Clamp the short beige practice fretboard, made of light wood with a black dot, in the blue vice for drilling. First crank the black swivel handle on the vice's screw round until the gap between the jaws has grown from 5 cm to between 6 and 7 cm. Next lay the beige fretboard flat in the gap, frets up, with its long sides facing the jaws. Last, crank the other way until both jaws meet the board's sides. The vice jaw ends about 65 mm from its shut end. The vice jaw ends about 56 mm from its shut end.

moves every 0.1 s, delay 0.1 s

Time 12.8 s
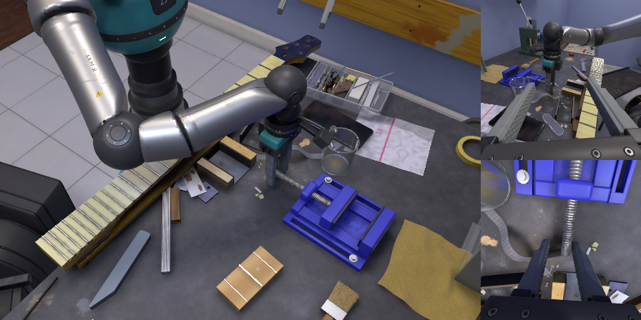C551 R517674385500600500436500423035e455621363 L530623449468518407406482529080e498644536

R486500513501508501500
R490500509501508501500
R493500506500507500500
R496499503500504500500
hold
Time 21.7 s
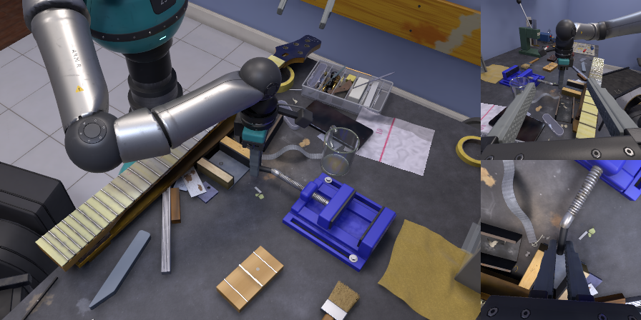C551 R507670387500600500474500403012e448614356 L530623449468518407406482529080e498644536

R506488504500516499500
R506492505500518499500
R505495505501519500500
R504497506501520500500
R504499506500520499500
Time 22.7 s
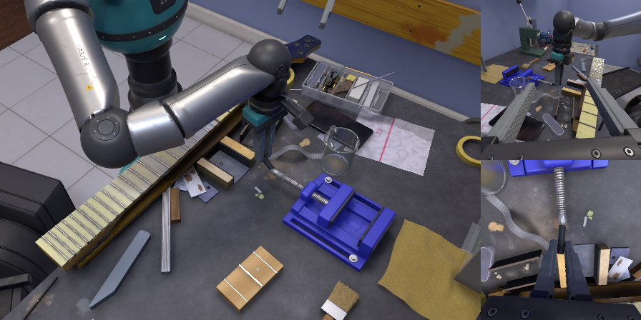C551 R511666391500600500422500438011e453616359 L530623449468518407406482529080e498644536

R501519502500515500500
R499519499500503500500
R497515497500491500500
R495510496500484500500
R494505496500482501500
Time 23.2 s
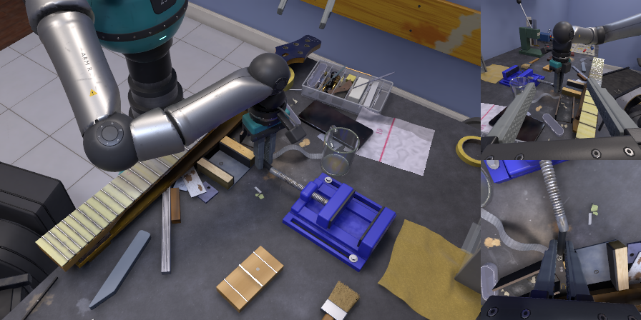C551 R511674391501600500416501445011e451620360 L530623449468518407406482529080e498644536

R493502495500481501500
R493501494500480500505
R493501493499480501500
R493501493499481501500
R494500494500482500500
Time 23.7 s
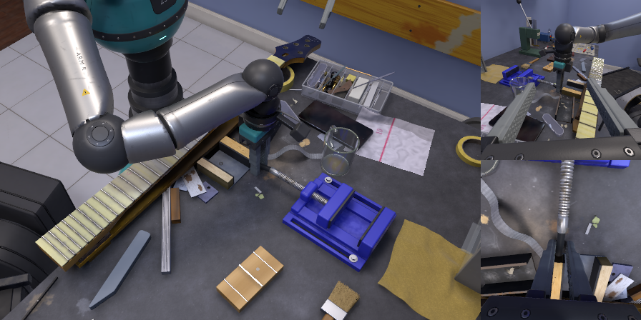C551 R509675389500600500441500419017e448618358 L530623449468518407406482529080e498644536

R494499495500483500500
R497499497500484501500
R500499500499486501500
R501499501499491500500
R501500501
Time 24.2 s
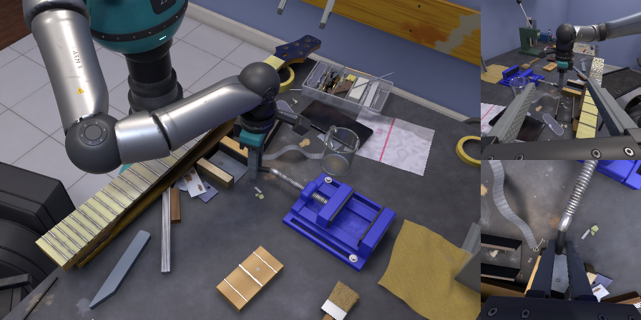C551 R507675388500600500465500406016e447616357 L530623449468518407406482529080e498644536

hold
hold
R500500500500500500494
hold
hold
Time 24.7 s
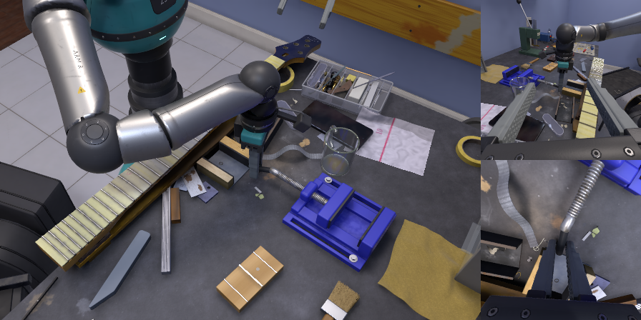C551 R507675388500600500468500405013e448616357 L530623449468518407406482529080e498644536

hold
R500499500
R498494500500495500497
R498489499500491500500
R499484500
R502481500500501500500
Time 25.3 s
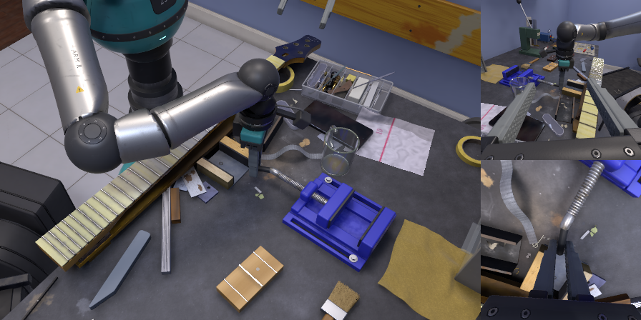C551 R507672387500600500475500403012e447614356 L530623449468518407406482529080e498644536

R505483502501510500500
R506488504501516500500
R506492505500518500496
R505495505500519499500
R504498506500519499509
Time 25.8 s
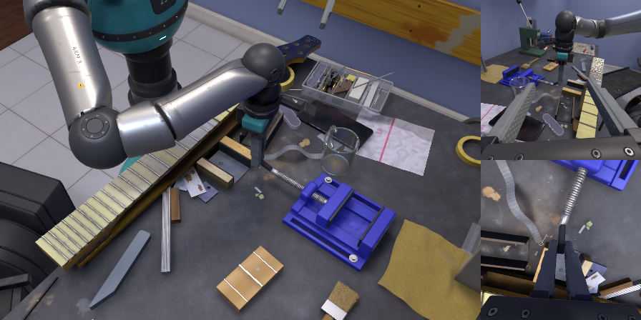C551 R509666388499600500453499412011e450613357 L530623449468518407406482529080e498644536

R504499506501520499500
R504501506501520500500
R503504506501519500500
R502507506500519500500
R502510506500519500500
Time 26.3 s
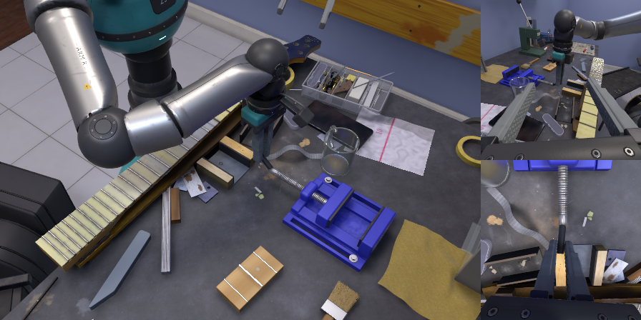C551 R510666390500600500427500432011e452615358 L530623449468518407406482529080e498644536

R502515504500518500500
R501519502500515500500
R499518499500504500500
R497515497500491500500
R495509496500484500500
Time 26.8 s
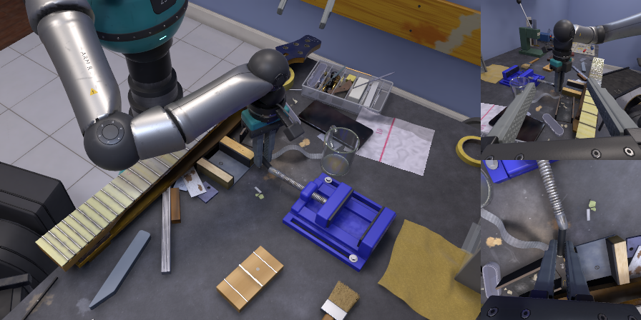C551 R511674392500600500413500450011e451620360 L530623449468518407406482529080e498644536

R494504495500482501500
R493501495500481501500
R493501494500480500514
R493500493500480500505
R493499493499481501500
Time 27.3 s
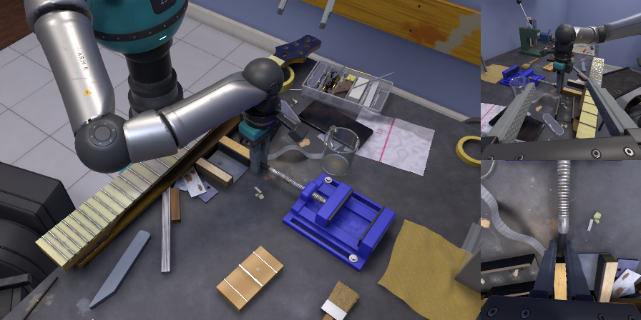C551 R508675390501600501435501424021e448618358 L530623449468518407406482529080e498644536

R494499494499482501500
R494499494500483500500
R497499497500484500500
R500499500499485501500
R501499501499491501500
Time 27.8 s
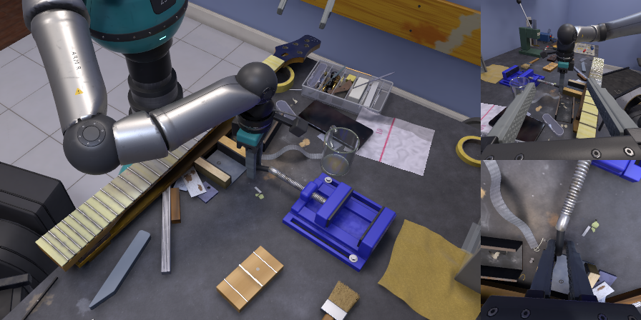C551 R506675388500600500463500407016e447616357 L530623449468518407406482529080e498644536

R500500500500497500500
R500500500
hold
hold
R501499501500503500500
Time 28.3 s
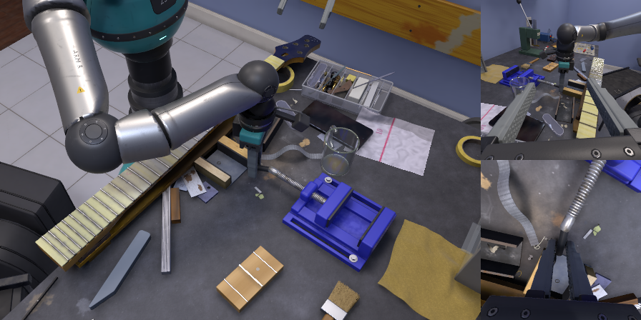C551 R507675388500600500468500405016e447616357 L530623449468518407406482529080e498644536

R501498502500505500500
R501498501500504500500
hold
hold
R500500500500500500494
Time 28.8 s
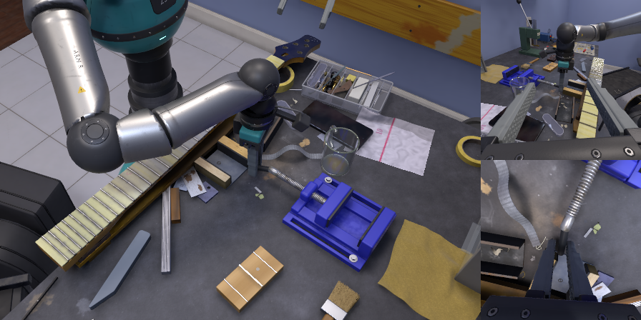C551 R507674389500600500463500407016e448616357 L530623449468518407406482529080e498644536

hold
hold
hold
R500499500500498500500
R498496499500492500497
R497491498500487500500
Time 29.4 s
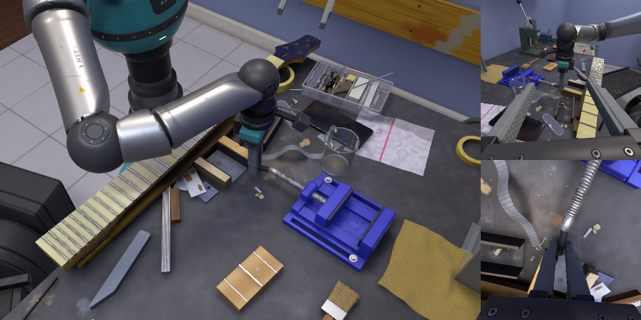C551 R507674389500600500465500406012e447616357 L530623449468518407406482529080e498644536

R498485498
R501482499500500500500
R504484502500509500500
R506488504501515500496e507494500
R506492505501518500508
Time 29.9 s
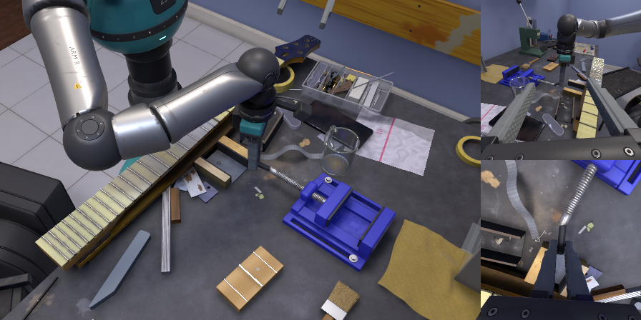C551 R507667388500600500465499406011e449612356 L530623449468518407406482529080e498644536

R505494505500519499500
R505497505500520499500
R504500506500520500500
R503502506500519500500
R503504506500519499500
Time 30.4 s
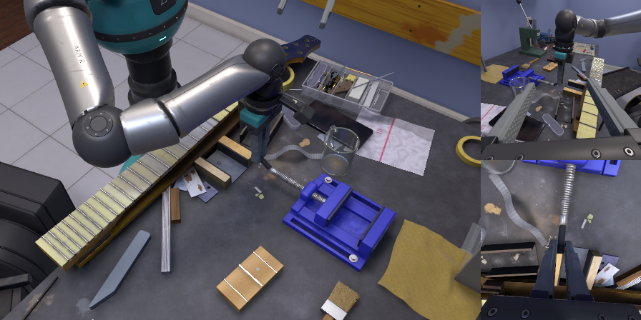C551 R509665390500600499434499425011e452613357 L530623449468518407406482529080e498644536

R502507506501520499500
R502510506501519500500
R501515504501518500500
R501519502500515500500
R498518500500504500500
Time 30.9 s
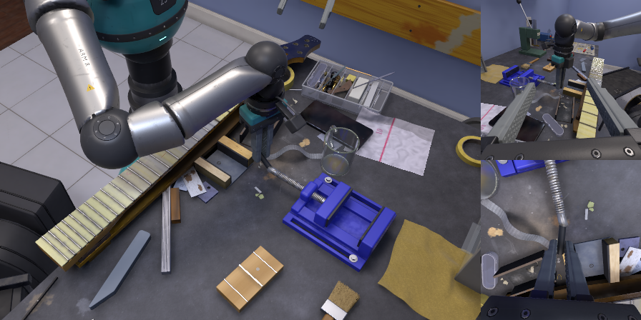C551 R510670393501600500413501451012e452618359 L530623449468518407406482529080e498644536

R494515499500491501500
R493509497500484501500
R494505495500482501500
R494502494500481501500
R494501493500480501514
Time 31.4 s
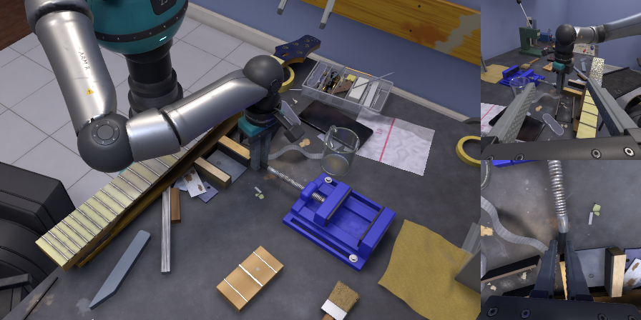C551 R509675392501600501425501434011e450618358 L530623449468518407406482529080e498644536

R493500492499480500505
R493499492499481500500
R493499493499482501500
R495498494500482501500
R498499497500483500500
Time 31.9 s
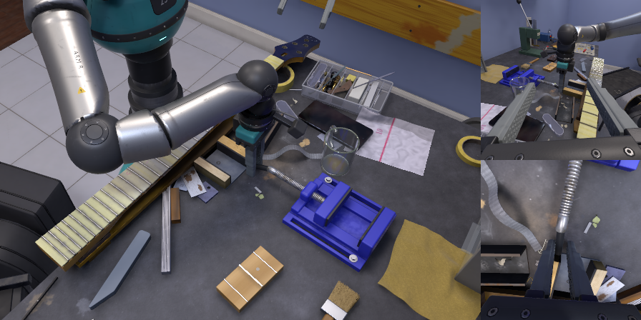C551 R507675389501600500449501414017e447616357 L530623449468518407406482529080e498644536

R500499500499486500500
R501499501499492500500
R501500500500497500500
hold
hold
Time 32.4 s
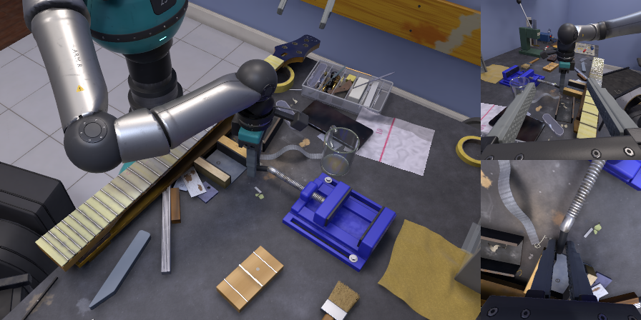C551 R506675389500600500468500405016e447615356 L530623449468518407406482529080e498644536

R500501501500503500500
R501502502500505500500
R501501502500504500500
hold
hold
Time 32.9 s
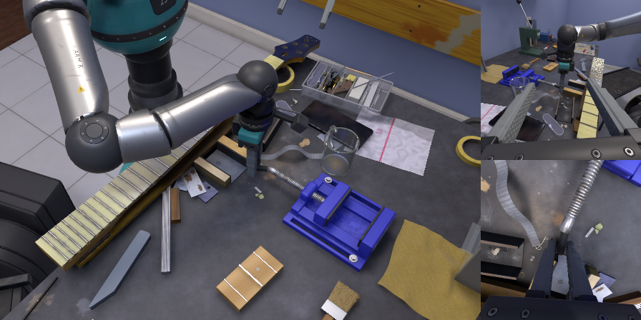C551 R507675389500600500463500407016e448616357 L530623449468518407406482529080e498644536

R500500500500500500494
hold
hold
hold
R500499500500498500500
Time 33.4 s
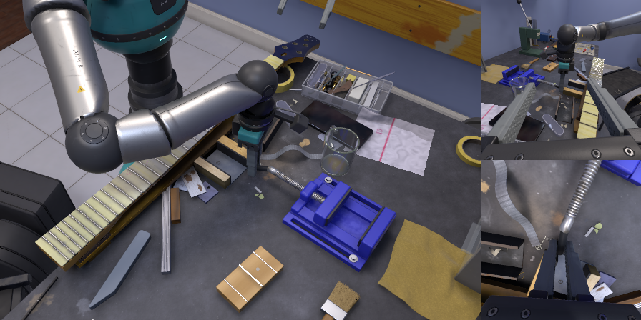C551 R506675389500600500462500407012e448616357 L530623449468518407406482529080e498644536

R499494498500492500500
R498487497500487500497
R499482497500491500500
R501480499500500500500
R504483502500509500496
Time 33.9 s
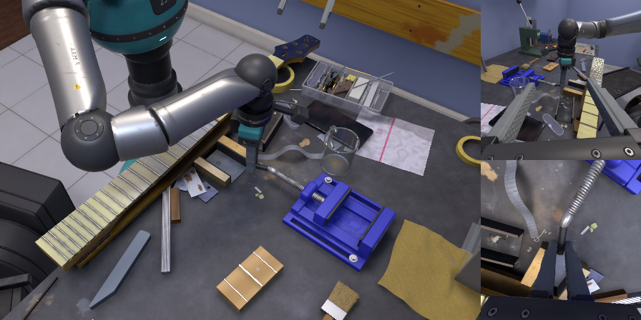C551 R506669388500600500473500404011e447612355 L530623449468518407406482529080e498644536

R505488504500515500508
R506491505500519499500
R505494505500520499500
R504498505500519499500
R504500506501519500500
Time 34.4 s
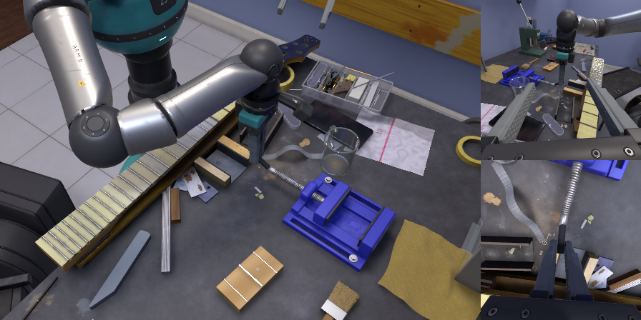C551 R508665390500600499443499418011e451612357 L530623449468518407406482529080e498644536

R504502506501519500500
R503504506500519499500
R503506505500519499500
R503508504501518500500
R502507502501513500500
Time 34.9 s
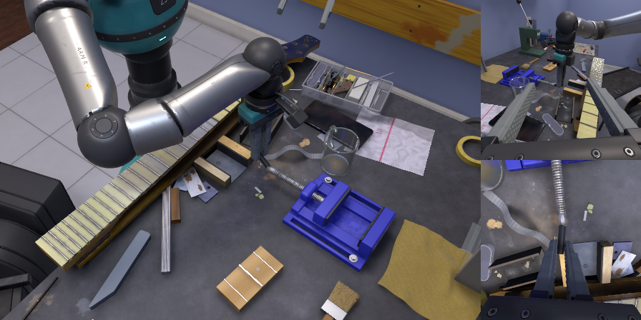C551 R509667392500600500418500443011e452615358 L530623449468518407406482529080e498644536

R501505501500507500514
R500503500500503500509
hold
hold
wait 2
R500496499500499500500
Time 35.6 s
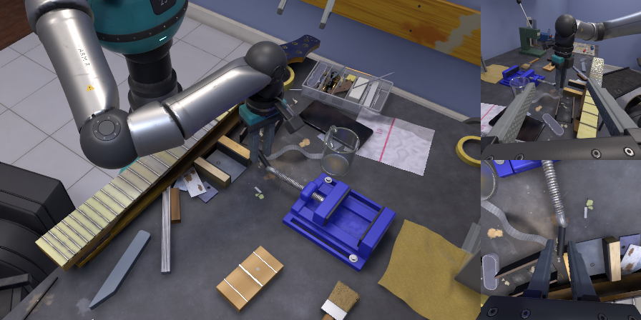C551 R510668393500600500415500448020e452616359 L530623449468518407406482529080e498644536

R500491499500498499504
R500485496499497498500
R499481493499494498510
R498479489500490496500
R497480486500487495507
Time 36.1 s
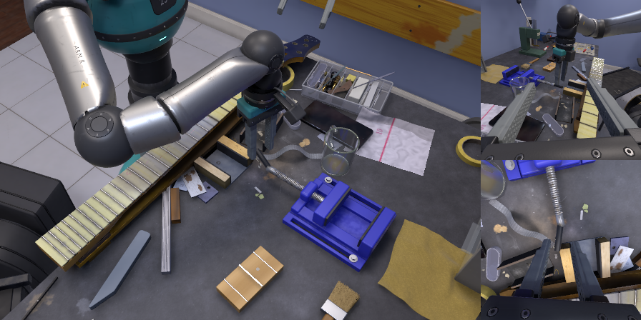C551 R509661390503600500419502442031e451613357 L530623449468518407406482529080e498644536

R497483482499485494500
R497488479499483494505
R496494477500483494500
R495497476500483493505
R495499475499483493500
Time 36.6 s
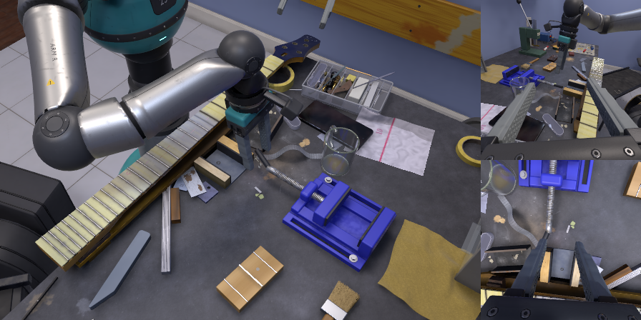C551 R507654378516599502443511418049e437608351 L530623449468518407406482529080e498644536

R495499474499483493505
R495500474500483493500
R495500475500482493505
R495499475499482493500
R495499475499483493505
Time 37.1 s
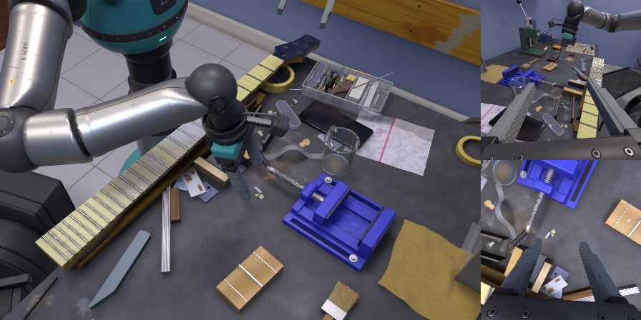C551 R504654364528596508475515404059e422605349 L530623449468518407406482529080e498644536

R495499475499483493500
R495499475499483493505
R495500475499483493500
R495500475499482493504
R494500475499482493500
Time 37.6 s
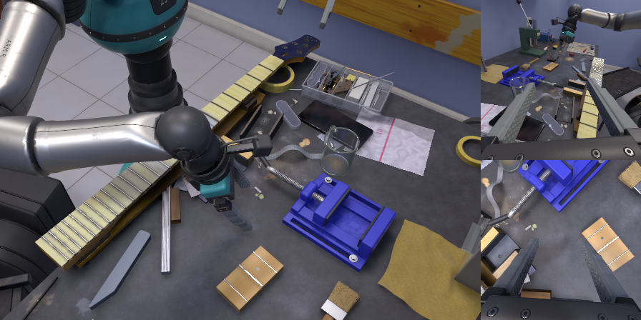C551 R502653351535592515505515401072e414604349 L530623449468518407406482529080e498644536

R494500475499483493503
R494503475499483493500
R495505475499483493500
R495508475499482493500
R494511476499482493500
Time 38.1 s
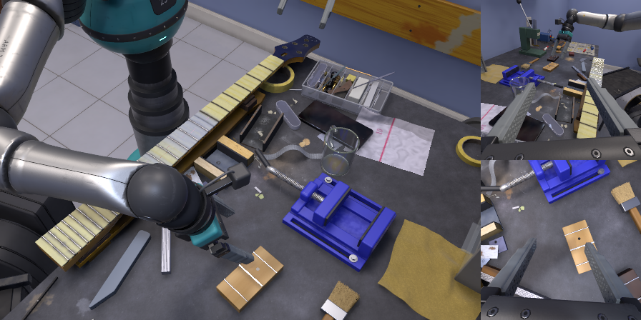C551 R498655337541587527538510408076e413605350 L530623449468518407406482529080e498644536

R494513476499483493500
R494514475499483494500
R495512477499484494500
R495510480498487495500
R496508485498490496500
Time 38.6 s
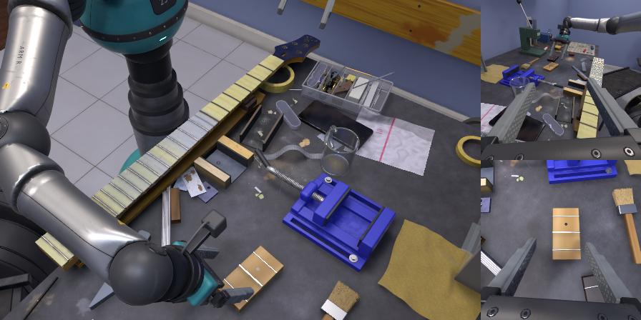C551 R495662324541582539567502425076e425609350 L530623449468518407406482528080e498644536

R497506490499493497500
hold
R499501498
hold
hold
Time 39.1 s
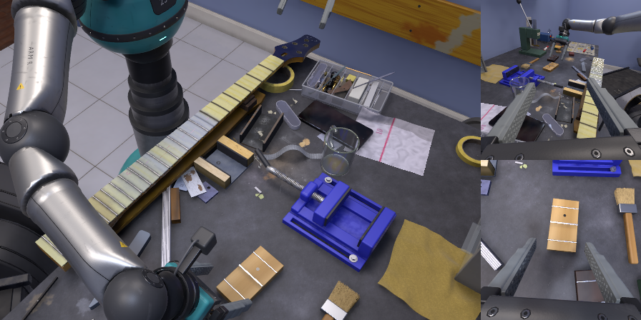C551 R494664321540582541571500430076e429609350 L530623449468518407406482529080e498644536

R501505500
R502510500
R503514500500501500500
R503516500
R502517501
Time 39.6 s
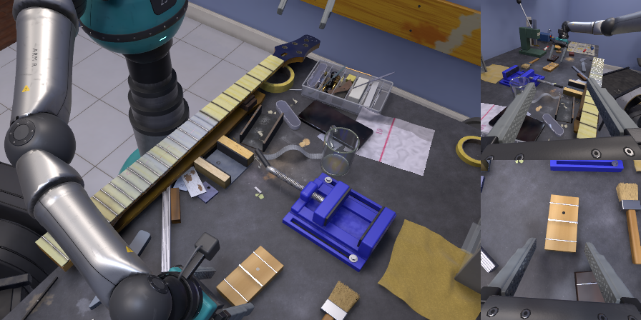C551 R495668321541582541571500429076e430610351 L530623449468518407406482529080e498644536

R502515501
R501511501
R501507501
R501504500
hold
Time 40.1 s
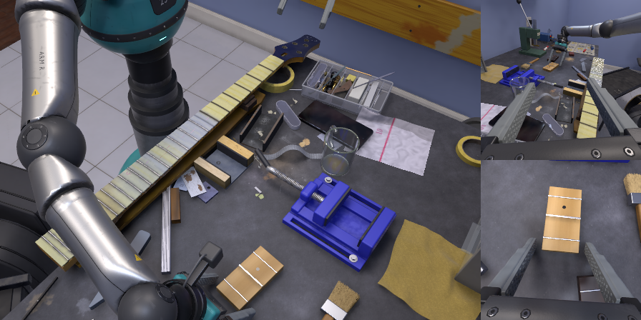C551 R495675322541582541571500429076e433613352 L530623449468518407406482529080e498644536

hold
R500499500499501500471
hold
R500500500500500500500
hold
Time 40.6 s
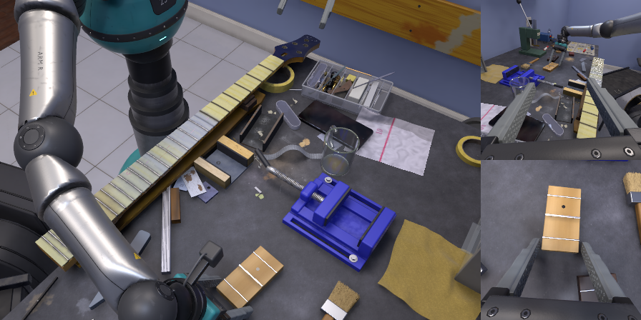C551 R495675322541582540570499429056e432613352 L530623449468518407406482529080e498644536

hold
hold
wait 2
R499495501
R500490501
R503482502
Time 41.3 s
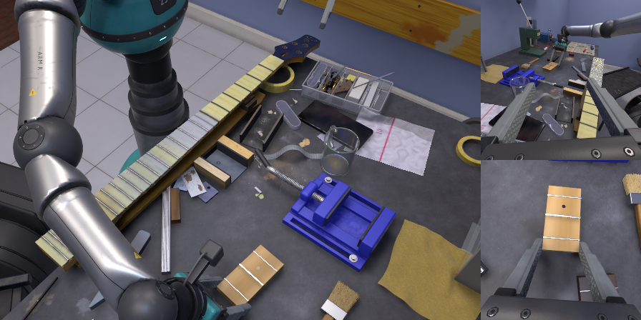C551 R495673322541582540570500429055e432613352 L530623449468518407406482529080e498644536

R507475503
R514469506500499499500
R521468511499498499500
R529473516499497498500
R536481519499497497500
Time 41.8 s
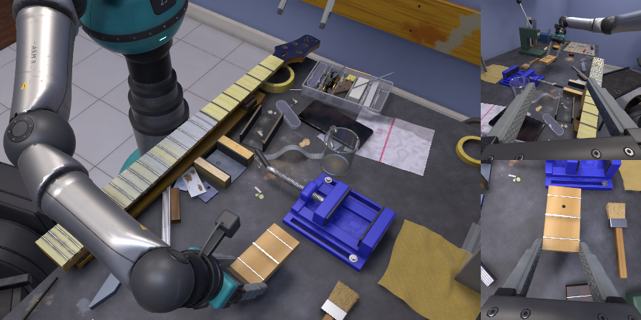C551 R505658327541582540572498431055e432608350 L530623449468518407406482529080e498644536

R542489521498497497500
R546495523497497497500
R547499524497497497500
R547501523498497497500
R542504521498497497500
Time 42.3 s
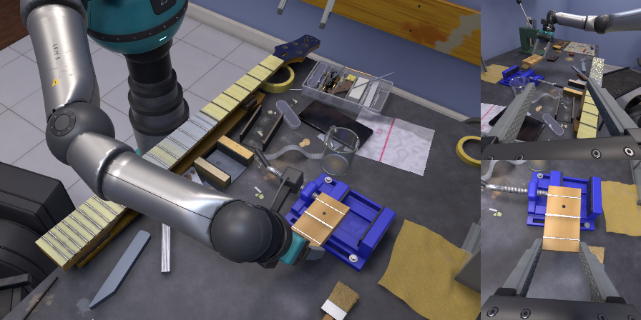C551 R529655339543582539576491435055e449607354 L530623449468518407406482529080e498644536

R535505518498498498500
R526506513498499498500
R518506508
R508504504
hold
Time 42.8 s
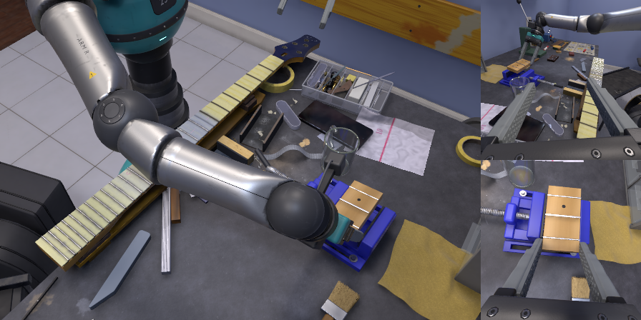C551 R542658346544581538577488437055e460607360 L530623449468518407406482529080e498644536

hold
hold
R501503500501500500500
R501508499502500501500
R501515499
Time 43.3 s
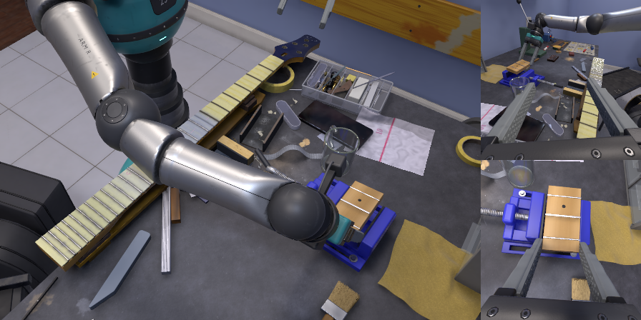C551 R542660345543581539577489437055e461607361 L530623449468518407406482529080e498644536

R501519500501501501500
R500521500
R500518499
R501512500
R500507500
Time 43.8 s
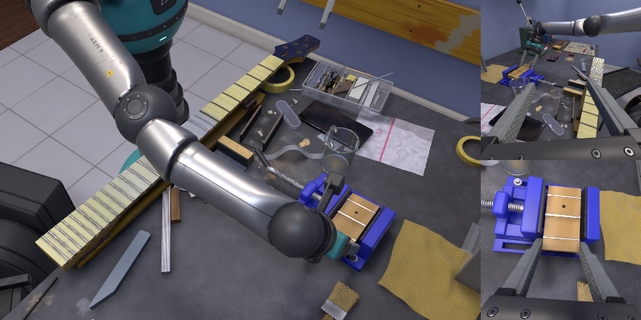C551 R542670345543581540577491436055e466609365 L530623449468518407406482529080e498644536

R500503500
R499503499500500500515
hold
hold
hold
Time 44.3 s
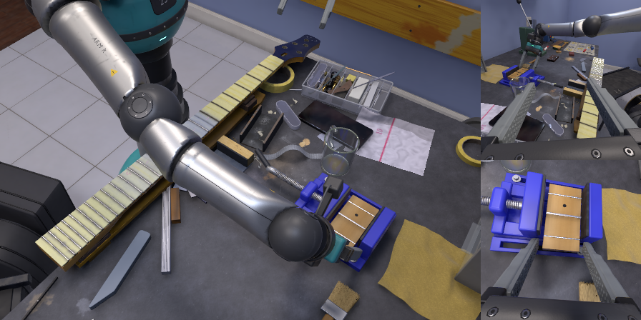C551 R542671345543581540577490436070e467610365 L530623449468518407406482529080e498644536

hold
R500500500
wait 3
R498495498
R497490496
R494484497500502501500
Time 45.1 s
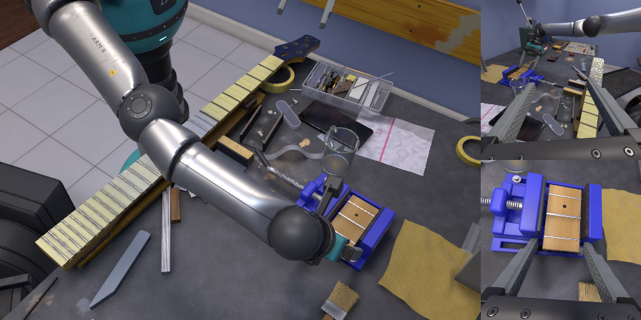C551 R542669345543581539576490436070e465609364 L530623449468518407406482529080e498644536

R493480500500504502500
R491478503501508504500
R491478509502512505500
R491480513502515506500
R491483515502516506496e475493488
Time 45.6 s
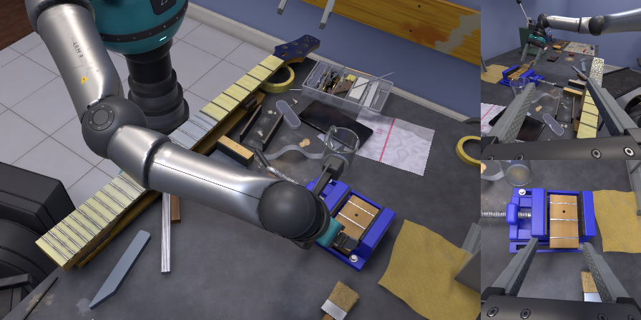C551 R538658346543584534567496426070e450609355 L530623449468518407406482529080e498644536

R492488516502517506500
R491493516502517506496
R491499515502517507500
R492501515502517507496
R492501515502517506500
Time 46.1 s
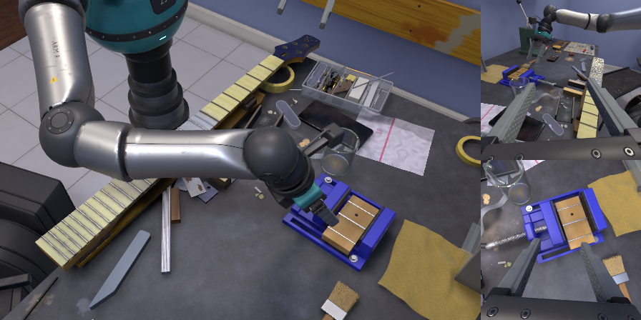C551 R533654355542588522540504408059e442606352 L530623449468518407406482529080e498644536

R491502515502517506496
R490502514502517507500
R491501514502517507496
R491501515501517507500
R491502516501517507496
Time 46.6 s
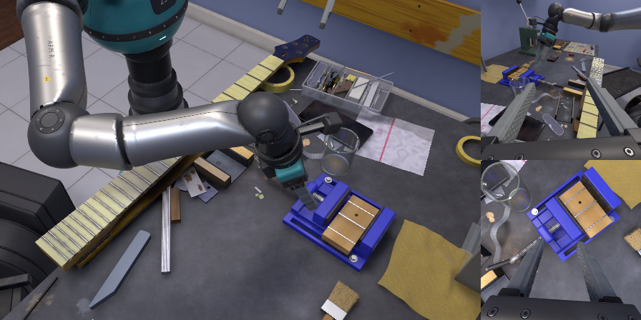C551 R529654362538592513511510401050e440606351 L530623449468518407406482529080e498644536

R491502516502517507500
R491501515502517506496
R490501514501517506500
R490501515501517507496
R491501515502517507500
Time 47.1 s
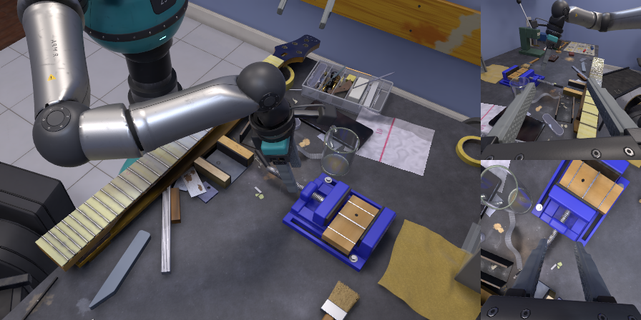C551 R523655371528596504474511404039e443605352 L530623449468518407406482529080e498644536

R491502515502517507496
R490502516501517507500
R490501516501517507496
R490501515501517507500
R490501516502517506496
